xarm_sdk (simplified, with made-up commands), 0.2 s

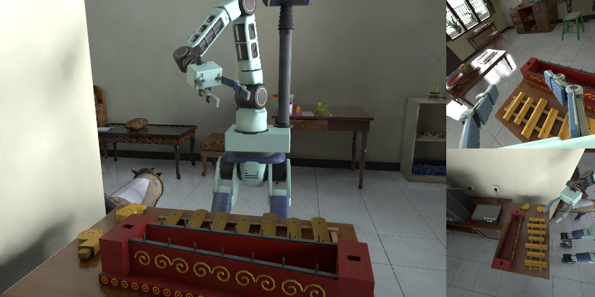R 506 -13 1114, 65 65 -39, 67 -74 -12, 92. Base. Camera 1478 143 1202, -96 -18 -23, -18 98 -1
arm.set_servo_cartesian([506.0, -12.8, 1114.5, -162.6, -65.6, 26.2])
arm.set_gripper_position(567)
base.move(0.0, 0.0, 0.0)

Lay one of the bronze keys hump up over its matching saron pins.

arm.set_servo_cartesian([510.9, 1.8, 1076.6, -163.3, -51.8, 21.1])
arm.set_gripper_position(372)
base.move(0.0, -0.2, 0.0)
